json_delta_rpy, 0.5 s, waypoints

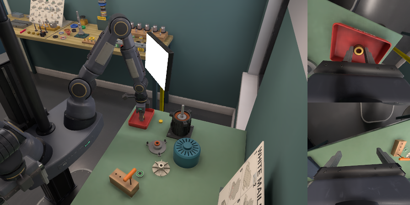R 318 -289 1082, 0 0 -100, 0 100 0, 110. L 260 400 839, 0 -1 -100, -47 88 -1, 34. Camera 841 -414 1751, -41 66 -63, 85 52 0

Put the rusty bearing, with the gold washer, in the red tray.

{"right": {"position": {"x": 0.1, "y": -0.5, "z": -0.2}}, "left": {"position": {"x": -0.1, "y": -0.2, "z": -2.6}, "rotation": {"roll": 0.5, "pitch": 0.1, "yaw": 0.0}, "grip": 0.43}}
